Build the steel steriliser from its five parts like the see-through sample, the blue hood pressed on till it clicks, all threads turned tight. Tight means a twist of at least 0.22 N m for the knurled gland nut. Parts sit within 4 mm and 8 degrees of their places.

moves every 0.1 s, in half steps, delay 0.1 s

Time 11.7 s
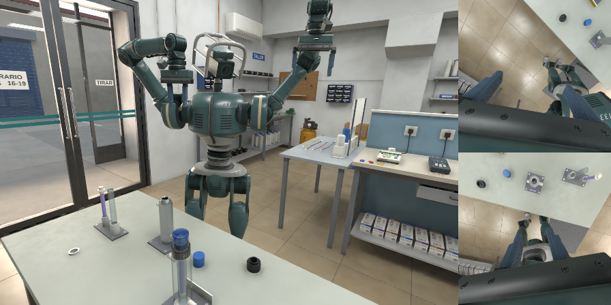C516 R450518475500600500401500515042e390466520 L573485471500600499401500515110e588467535

R426572485
R426574485
R426574485e453542510
R426572485e457540514
R426572485e457546510
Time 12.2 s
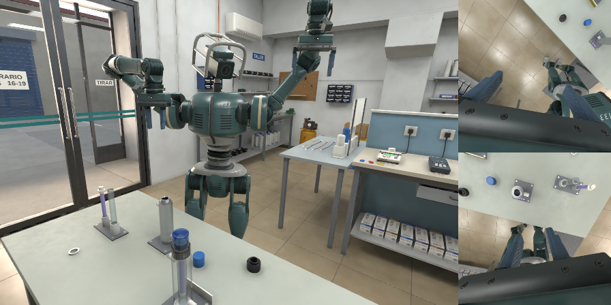C516 R431537471500600500401500515042e374479521 L573485471500600499401500515110e588467535

R426574485e452564504
R426574485e450576505
R424574485e457574510
R424574485500500502500e467562513
R426574487e471562513
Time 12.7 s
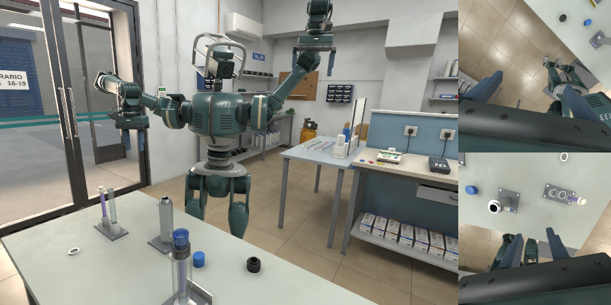C516 R409559466500600500401500515042e361497523 L573485471500600499401500515110e588467535

R428572487e475556514
R428574485e479550516
R434576486e485548509
R447570489e490538505
R467560493
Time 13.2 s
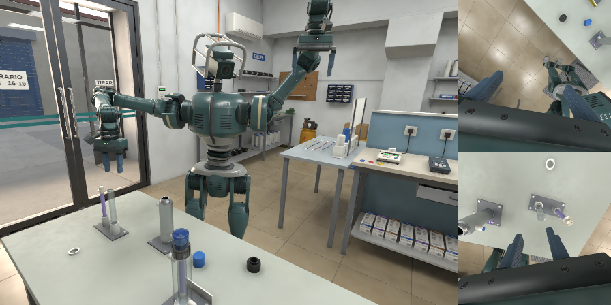C516 R390580462500600500401500515042e355512527 L573485471500600499401500515110e588467535

R486544497
R496522500
hold
R500500500
hold
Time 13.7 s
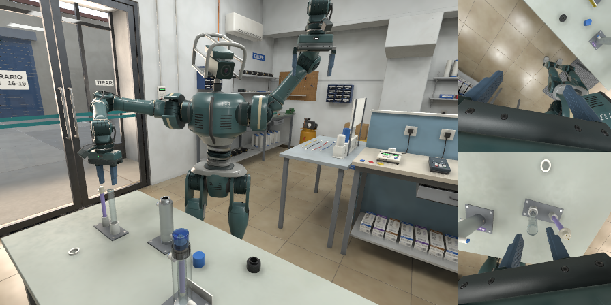C516 R385589461500600500401500515042e354516527 L573485471500600499401500515110e588467535

R502502500
R504512500
R506524499
R506534499e498520496
R504540500
R500534500
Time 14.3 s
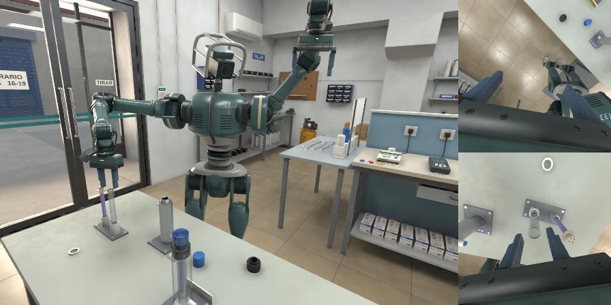C516 R386593461500600500401500515042e354518525 L573485471500600499401500515110e588467535

R500524500
R500512500
hold
hold
R500500500500500500475
hold
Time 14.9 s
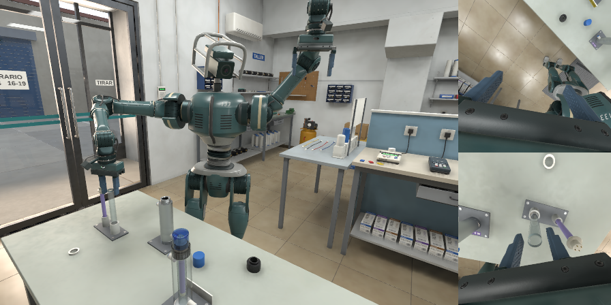C516 R386600461500600500401500515042e354520524 L573485471500600499401500515110e588467535

hold
hold
hold
hold
R500496500
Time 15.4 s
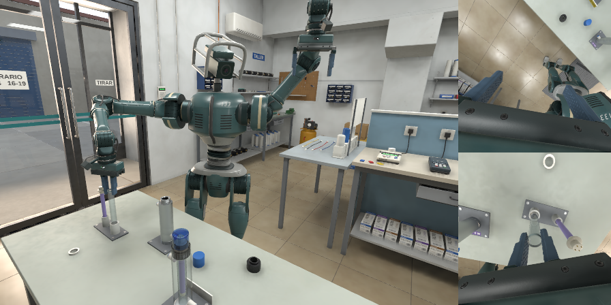C516 R386600461500600500401500515022e354520524 L573485471500600499401500515110e588467535

R500480500
R500462500
R500446500
R502436500
R508428497
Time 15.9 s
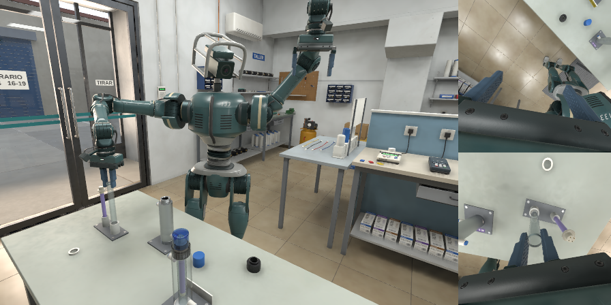C516 R386590461500600500401500515022e354519526 L573485471500600499401500515110e588467535

R520428496
R547428490e512466481
R573432485e523458462
R587436482500500500500e530460451
R591444482e535462447
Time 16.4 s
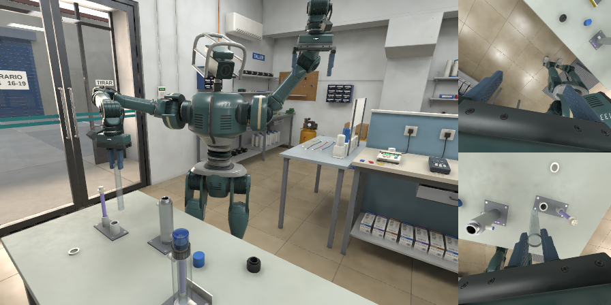C516 R398571459500600500401500515022e357511522 L573485471500600499401500515110e588467535

R593446481e539462446
R593444481e545460446
R593446481e551460447
R595448481e557462448
R593456481e560468450
